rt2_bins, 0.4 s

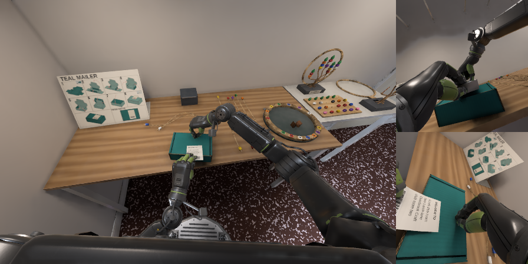R 522 27 880, 2 8 -100, 33 94 8, 0, tips 15 43 124, 23 51 125, 6 50 125, -10 43 56, -22 41 51. L 375 31 900, 84 -29 -45, -50 -11 -86, 0, tips 15 -42 125, 23 -54 125, 6 -54 125, -10 -40 63, -21 -40 56. Base. Head 2 50. Camera 98 3 1418, 64 2 -77, 4 -100 0

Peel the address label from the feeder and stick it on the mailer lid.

0 128 128 131 128 128 128 255 128 128 128 128 128 128 128 128 128 128 128 128 128 128 128 129 128 130 128 127 127 255 128 128 128 128 128 128 128 128 128 128 128 126 128 127 126 128 128 128 128 128
